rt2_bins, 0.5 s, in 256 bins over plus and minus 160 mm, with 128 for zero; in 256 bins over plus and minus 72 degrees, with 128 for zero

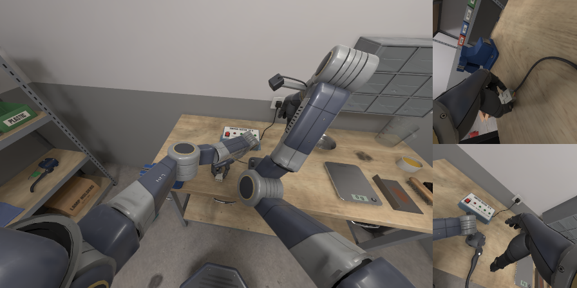R 550 -146 340, 0 0 -100, 100 0 0, 96, tips 15 -12 123, 21 106 124, 4 106 125, -13 107 122, -28 104 102. L 526 70 16, -34 0 -94, 0 -100 0, 15, tips 15 -24 124, 16 -65 125, 6 -44 71, -10 -40 63, -21 -39 57. Camera 126 14 635, 70 12 -70, 17 -99 0

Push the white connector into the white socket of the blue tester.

0 128 128 128 128 128 128 0 128 128 128 128 128 128 128 128 128 128 128 128 128 128 128 129 131 135 128 128 122 255 129 122 126 129 134 125 128 128 125 128 128 125 127 127 125
